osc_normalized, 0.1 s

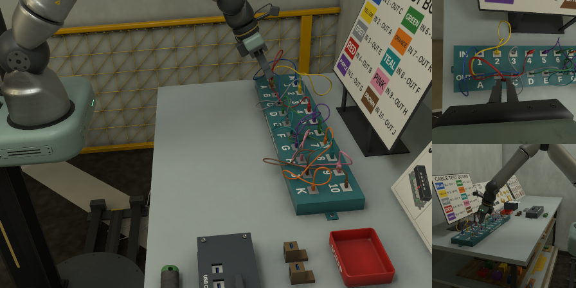R 634 117 107, 42 -14 -90, 2 -99 16, 10. Camera 432 -1041 656, 3 83 -55, 100 -7 -5

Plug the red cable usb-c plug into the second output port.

[0.013, 0.015, -0.072, 0.000, 0.000, 0.000, 0.99]
